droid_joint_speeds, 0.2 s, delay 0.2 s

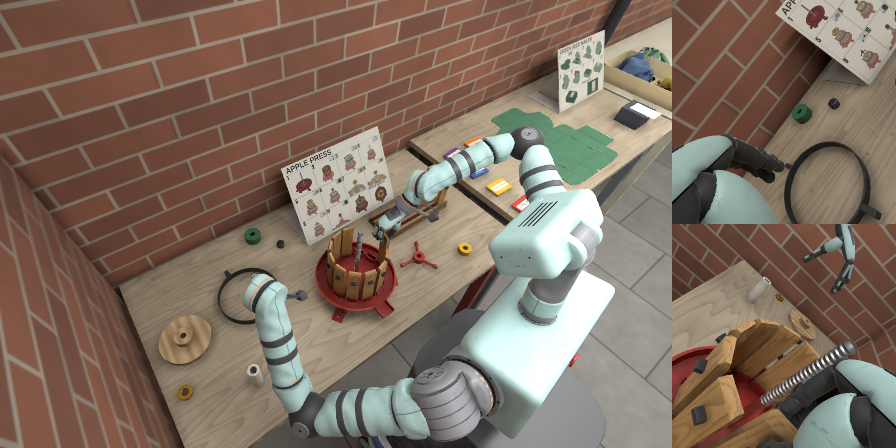R joints 109 64 -100 114 114 -36 6, 464 -69 215, 0 1 -100, 35 94 1, 7, tips 13 28 104, 18 47 106, 3 48 106. L joints 42 39 12 110 97 -134 52, 524 318 242, 0 0 -100, -96 30 0, 81, tips 13 10 103, 18 -89 104, 3 -90 105. Torso joints 220. Base. Camera 79 527 1092, 46 -46 -76, -68 -73 3

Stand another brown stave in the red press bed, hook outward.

[0.00, 0.00, 0.00, 0.00, 0.00, 0.00, -0.01, 1.00, 0.000, 0.000, 0.000, 0.000, 0.000, 0.000, 0.000, 0.000, 0.000, 0.00, 0.00, 0.00, 0.00, 0.00, 0.00, 0.00, 0.00, 0.000, 0.000, 0.000, 0.000, 0.000, 0.000, 0.000, 0.000, 0.000, 0.000, 0.000, 0.000, 0.00]
